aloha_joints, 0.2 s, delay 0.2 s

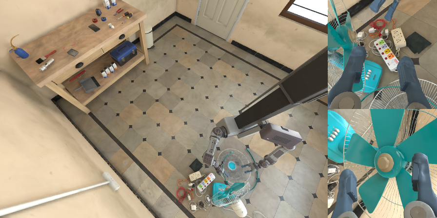R joints 105 39 12 115 -40 27 -17, 425 -168 398, 71 50 -51, 21 53 82, 72. L joints 100 38 42 103 -18 -19 48, 405 31 464, 13 -91 -39, -86 9 -50, 42. Torso joints 14. Base. Camera 237 -767 1884, -41 7 -91, 17 98 0
[1.739, 0.660, 0.731, 1.790, -0.311, -0.329, 0.837, 0.58, 1.825, 0.681, 0.210, 2.004, -0.705, 0.463, -0.291, 1.00, 0.014, 0.000, 0.000, 0.000]

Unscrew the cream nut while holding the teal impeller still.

[1.451, 0.648, 0.853, 1.710, -0.538, -0.204, 0.927, 0.51, 1.470, 0.679, 0.353, 1.795, -1.069, 0.489, -0.409, 1.00, 0.014, 0.000, 0.000, 0.000]
